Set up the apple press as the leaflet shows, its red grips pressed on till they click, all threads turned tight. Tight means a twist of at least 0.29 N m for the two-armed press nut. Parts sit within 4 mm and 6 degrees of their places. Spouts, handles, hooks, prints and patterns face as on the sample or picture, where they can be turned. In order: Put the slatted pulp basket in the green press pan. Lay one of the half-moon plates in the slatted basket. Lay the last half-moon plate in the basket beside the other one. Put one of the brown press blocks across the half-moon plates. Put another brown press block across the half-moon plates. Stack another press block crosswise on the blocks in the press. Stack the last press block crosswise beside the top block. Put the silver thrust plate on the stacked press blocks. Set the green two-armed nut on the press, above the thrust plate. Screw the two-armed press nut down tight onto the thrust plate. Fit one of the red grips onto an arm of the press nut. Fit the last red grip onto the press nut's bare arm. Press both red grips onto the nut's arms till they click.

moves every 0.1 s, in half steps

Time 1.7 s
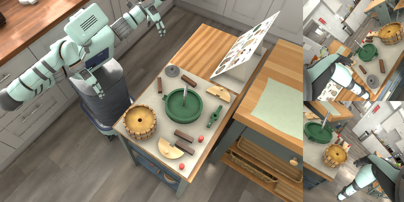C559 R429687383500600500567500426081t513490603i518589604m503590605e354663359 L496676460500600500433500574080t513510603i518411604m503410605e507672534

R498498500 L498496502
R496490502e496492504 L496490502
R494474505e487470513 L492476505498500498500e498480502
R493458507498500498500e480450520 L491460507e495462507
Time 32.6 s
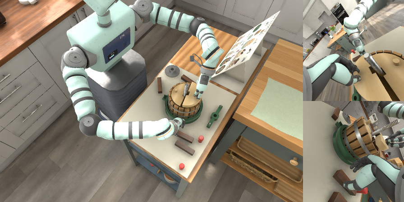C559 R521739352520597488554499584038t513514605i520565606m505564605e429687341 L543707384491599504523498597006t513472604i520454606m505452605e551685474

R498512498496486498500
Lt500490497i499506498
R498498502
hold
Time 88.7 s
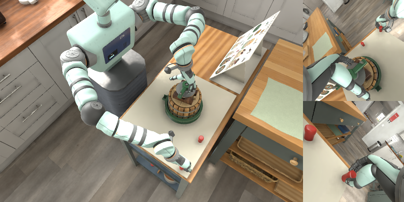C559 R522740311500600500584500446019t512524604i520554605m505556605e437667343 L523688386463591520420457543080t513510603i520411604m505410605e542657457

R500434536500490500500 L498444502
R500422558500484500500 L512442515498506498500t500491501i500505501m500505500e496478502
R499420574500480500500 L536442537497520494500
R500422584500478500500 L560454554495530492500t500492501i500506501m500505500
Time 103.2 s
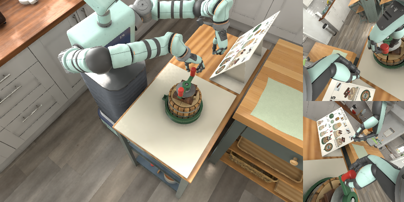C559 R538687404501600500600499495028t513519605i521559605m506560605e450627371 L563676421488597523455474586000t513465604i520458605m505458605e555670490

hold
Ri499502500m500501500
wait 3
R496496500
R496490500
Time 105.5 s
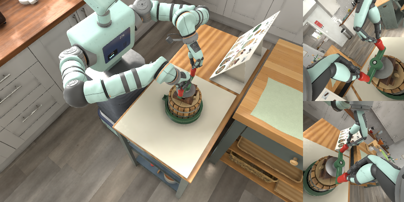C559 R522681377500600500591500541000t513533605i520545606m506545606e431641348 L539681405500600500438500578000t513465604i520458605m505458605e554672481

Rt500503499i500497499m500498499
Rt501511496i498493497m499495497
Rt501512496m499494497 L498504500500498500500
Rt501507498i500498499m500496499 L498510500
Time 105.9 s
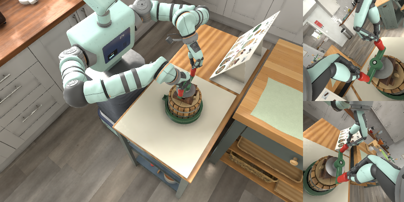C559 R522681377500600500591500541000t512535604i519540605m505541604e431641348 L538681404500600500437500578000t513465604i520458605m505458605e554673481

Rt501505499i501500500m500498500 L498514500
Rt501504499m500499500 L498518502
Rt500503499i500501501 L500522502t501490496i499505498m499505498
Rm500499499 L502528500t503475487i496513494m498512493
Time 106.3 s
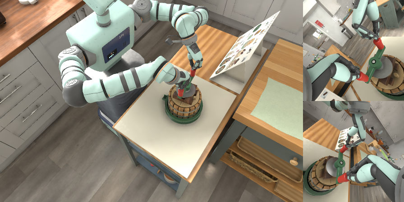C559 R522680378500600499591500541000t512535605i520540605m505542605e431641348 L538683405500600499437501577000t513465604i520458605m505459605e554674481

R502506500502500500500 Lt506463475i494520489m498518487
R504514500t500504498 Lt506462474m498517488
R504518498t500505498i499498499m500498499 L502510496
R504518498t501505499 L504492498t506465476m498514490
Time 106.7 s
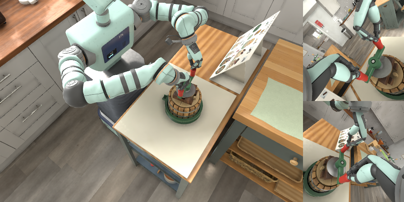C559 R522682378501600500591499541000t512535604i520542605m505542605e431643348 L538683405500600500437500578000t512462603i519463604m505462603e554674481

R502524498t503520492i497491496m499492496 L502488498t504476485i498506496m499506495
R500528498t505534481i495484492m498485491 L500488500t501500498i501488502m501489501
R502530498t507541472i493480488m497482487 L500492500t500520502i501478502m500477503
R504528498t505534479i495483491m498487491 Lt499524502i500479501m500479502
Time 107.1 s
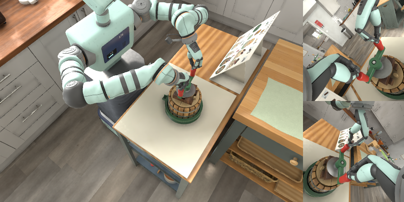C559 R522682378501600501591499540000t513538604i520541605m505537603e431643347 L538681405500600500437500578000t513464602i521452605m506452604e554672481

R504512498t504528485i496487494m499491494 Li500485500m499484501
R504496498t504528484i496489494 Lm500493500
R504490498t502517491i498496498m500498498 Li499497500
R500488500t501494499i501512501m501513501
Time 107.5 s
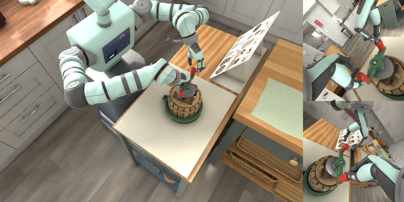C559 R523682377500600501591500541000t513539604i520540605m505539603e431643348 L539681404500600500437500578034t512484604i521438605m506437605e554672481

Rt500478501i502522501m501523502
Rt499476502i501519500
Ri500513499m500514501
Rt500492500
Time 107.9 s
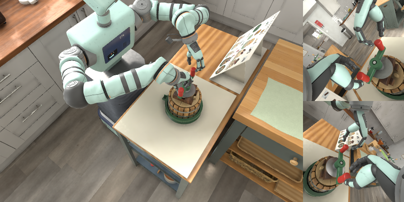C559 R522681378500600500591500541026t513521605i521560606m506559605e431642348 L538681405500600500437500578035t512485604i520437606m506437605e554672481

R500498500i499502500
hold
R498498502 L500498502e497510492
R498498504 L500498502
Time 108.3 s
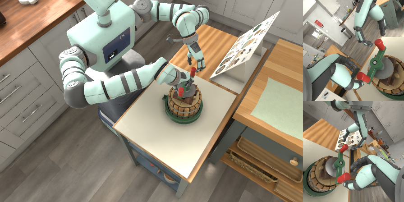C559 R522681377500600500591500541034t513516604i520563605m506563605e431642348 L539681404500600500437500578035t512485604i520437606m506437605e554672481

hold
hold
hold
R498512500 L498512500
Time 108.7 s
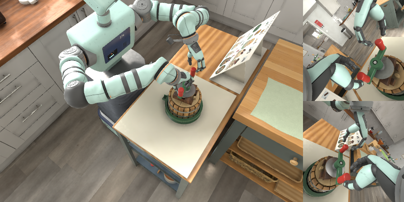C559 R523681378500600500591500541034t513516604i520563605m506563605e431642348 L539682404500600500437500578035t512485604i520437606m506437605e554673481

R498524500t500503500i500497500m500498500 L498524502t500497500i500504500m500502500
R498526502t500506500i500495500m500495500 L498526502t500494500i500506500m500505500
R498520502i500495500 L498520502i500506500
R498510502t500505500i500495500m500495500 L498512502t500495500i500506500m500505500
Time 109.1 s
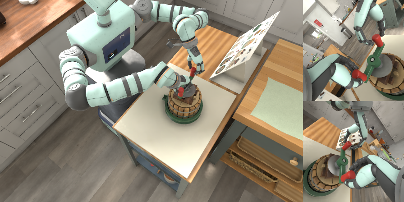C559 R523687378500600500591500541025t513521605i520558605m506558605e431644347 L539687404500600500437500578026t512480604i520443606m506441605e554677482

R498502502t500499500i500495500m500495500 Lt500501500i500506500m500505500
Rt500499500i500494500m500495500e504496504 Li500506500m500505500
Ri500494500m500495500 L498498500i500502499m500505500
R498498500i500494500m500501500 Lm500505500
